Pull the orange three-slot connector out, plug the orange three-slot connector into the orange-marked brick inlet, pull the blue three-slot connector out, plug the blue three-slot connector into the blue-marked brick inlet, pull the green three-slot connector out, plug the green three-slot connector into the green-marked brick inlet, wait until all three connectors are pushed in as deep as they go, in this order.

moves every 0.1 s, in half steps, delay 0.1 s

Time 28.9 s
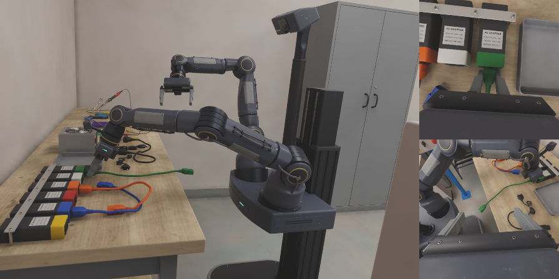C513 R468539574506568427400507499110e541498636 L404597506455588488473500596025e506542491

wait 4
L503498499500500500514
L503498499500500500512
hold
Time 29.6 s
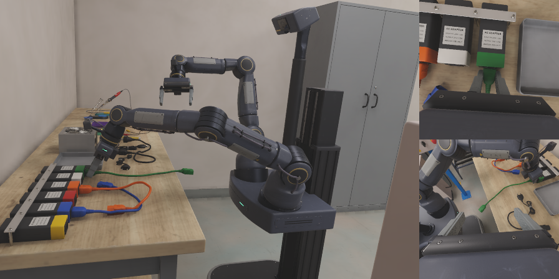C513 R468539574506568427400507499110e541498636 L404597506455588488474500596025e506542491

hold
hold
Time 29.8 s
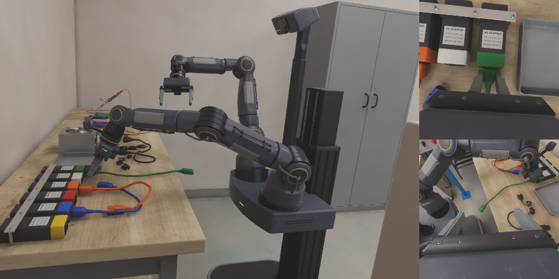C513 R468539574506568427400507499110e541498636 L404597506455588488473500596037e506542491

hold
L502498501500500500508
L508490501
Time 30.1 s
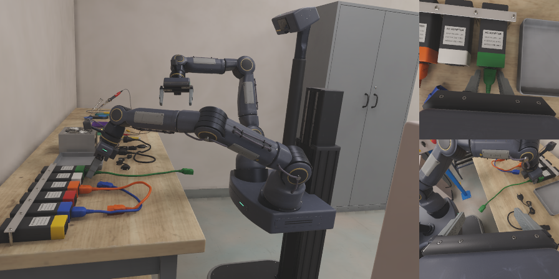C513 R468539574506568427400507499110e541498636 L404597505455588487473500596037e506542491

L517476505
L529456507
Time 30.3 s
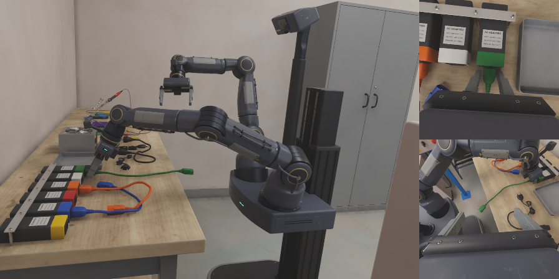C513 R468539574506568427400507499110e541498636 L405594506455588487473500596045e507540491

L537440510
L543426511
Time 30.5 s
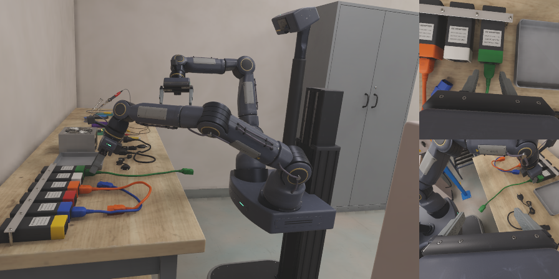C513 R468539574506568427400507499110e541498636 L407591507455588487473500596045e508538490

L549420511
L553422513
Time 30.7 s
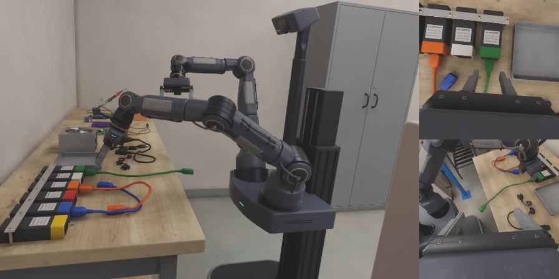C513 R468539574506568427400507499110e541498636 L413581508455588487473500596045e513530488

L553428513
L543444511
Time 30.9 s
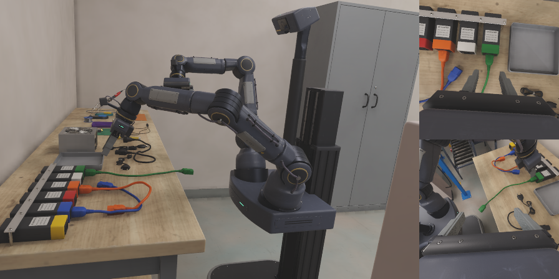C513 R468539574506568427400507499110e541498636 L418573510455588487473500596045e518525487

L531460508
L517478505
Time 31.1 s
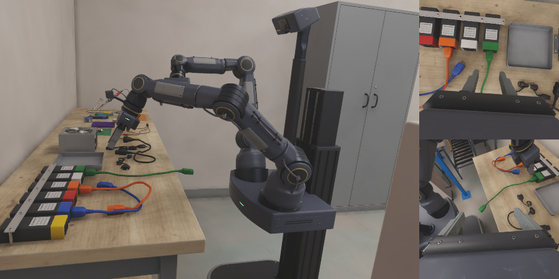C513 R468539574506568427400507499110e541498636 L421569510455588487473500596045e519523487

L508490501
hold
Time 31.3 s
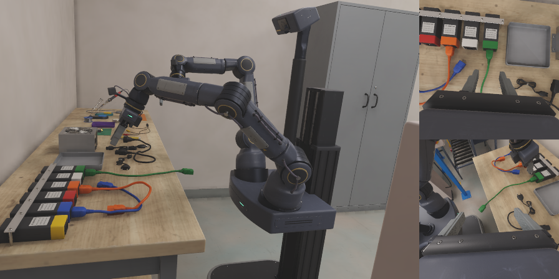C513 R468539574506568427400507499110e541498636 L422568511455588487473500596045e521522487

hold
hold
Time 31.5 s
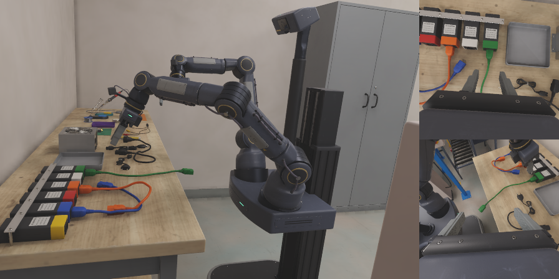C513 R468539574506568427400507499110e541498636 L423568511455588488473500596045e521522487

hold
hold
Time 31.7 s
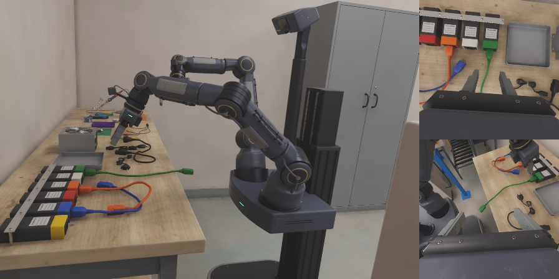C513 R468539574506568427400507499110e541498636 L423568511455588488473500596045e521522487

L503498499
hold
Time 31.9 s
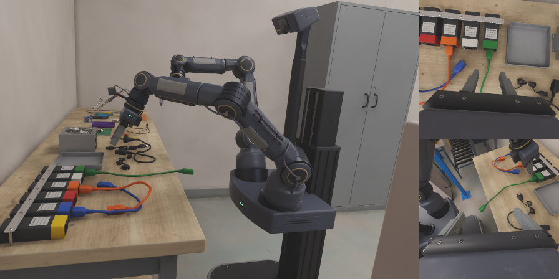C513 R468539574506568427400507499110e541498636 L423568511455588487473500596045e521522487

hold
hold
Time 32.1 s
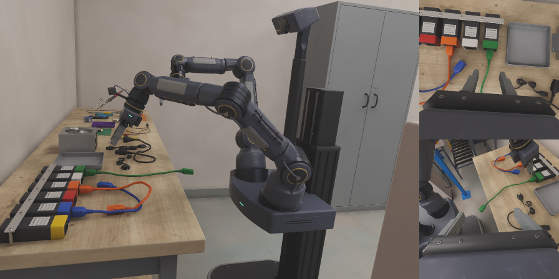C513 R468539574506568427400507499110e541498636 L423568511455588487473500596045e521522487

hold
hold
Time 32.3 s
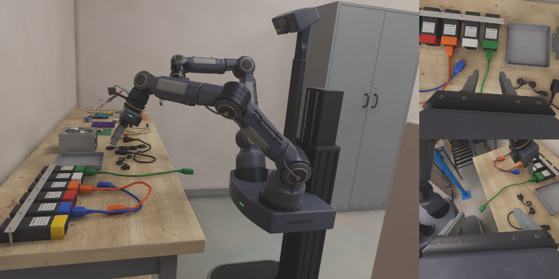C513 R468539574506568427400507499110e541498636 L423568511455588487473500596045e521522487

hold
hold
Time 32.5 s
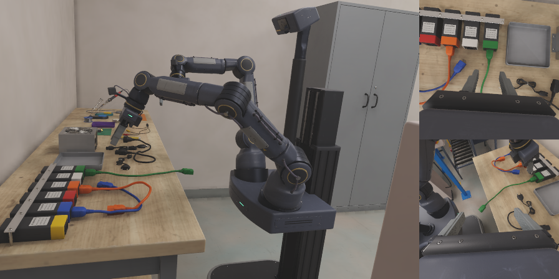C513 R468539574506568427400507499110e541498636 L423568511455588487473500596045e521522487

hold
hold
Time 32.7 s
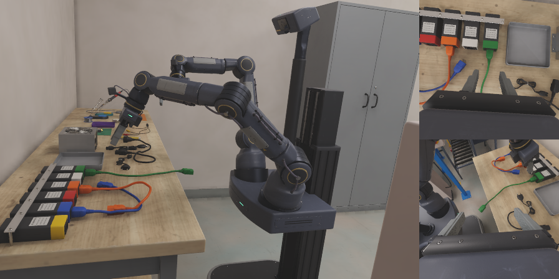C513 R468539574506568427400507499110e541498636 L423568511455588487473500596045e521522487

done
